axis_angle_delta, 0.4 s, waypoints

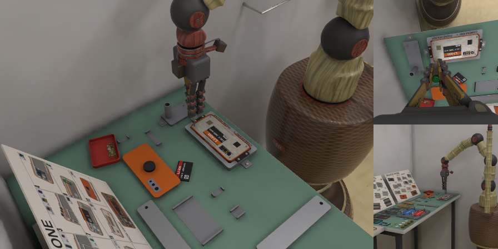R 512 -60 944, 0 0 -100, -2 100 0, 10. Base. Camera 843 512 1567, -33 -61 -72, -86 51 -4

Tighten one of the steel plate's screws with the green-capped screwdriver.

position: -0.3 -0.1 -0.2; rotation: 0.00 0.00 -1.00 54.3; gripper: 0.0
base: 0.0 -0.1 0.0
